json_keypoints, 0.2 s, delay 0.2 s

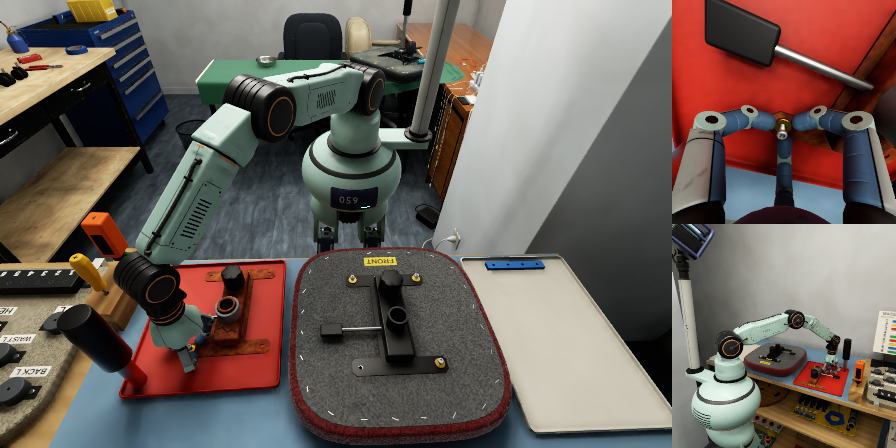R 541 -377 6, 0 -1 -100, 12 99 -1, 21, tips 0 -19 132, 16 9 132, -16 10 132. Base. Camera 866 -80 679, -73 2 -68, 2 100 1
{"arm": {"points": [540.2, -376.1, 125.6, 538.3, -397.4, 5.7, 543.2, -356.3, 5.4], "thumb": [0.0, -18.9, 132.0], "index": [16.0, 9.4, 131.8], "middle": [-15.8, 9.7, 131.9]}, "base": [0.0, 0.0, 0.000]}

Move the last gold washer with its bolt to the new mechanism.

{"arm": {"points": [541.7, -376.4, 124.9, 540.3, -393.0, 5.0, 544.1, -361.3, 4.8], "thumb": [0.0, -13.9, 133.1], "index": [11.7, 7.2, 132.1], "middle": [-11.5, 6.4, 132.2]}, "base": [0.0, -0.1, 0.000]}
